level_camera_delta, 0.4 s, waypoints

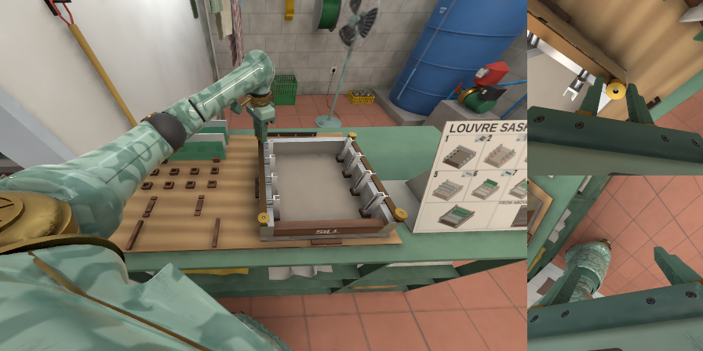R 455 185 -30, 0 100 -1, 85 -1 -53, 110. L -11 374 512, 1 100 -1, -47 1 88, 35. Base. Head 32 49. Camera 1243, 0 75 66, 100 0 0

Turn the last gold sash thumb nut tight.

R500500500 L500500501500396501500 B500500500
